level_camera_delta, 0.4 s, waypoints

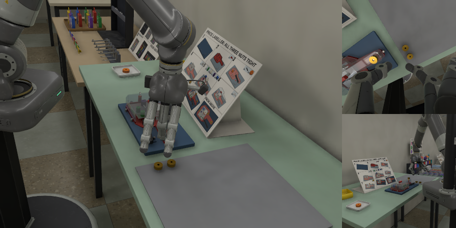R 26 475 721, 0 100 0, -18 0 -98, 35, tips 0 -30 176, 30 125 157, 0 28 178, -30 125 156. Base. Camera 1450, 5 51 86, 100 -9 0

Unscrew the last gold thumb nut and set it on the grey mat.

R509500540500592500499t500501500i500500500m500499500r500500500
